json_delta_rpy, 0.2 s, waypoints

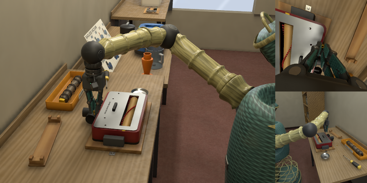R 721 -112 82, 0 1 -100, 100 -3 0, 10. Camera 432 1051 744, 9 -89 -44, -99 -11 2

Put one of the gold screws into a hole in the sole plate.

{"arm": {"position": {"x": -30.3, "y": -15.8, "z": -7.5}, "rotation": {"roll": -0.2, "pitch": 0.7, "yaw": -0.1}, "grip": 0.08}}
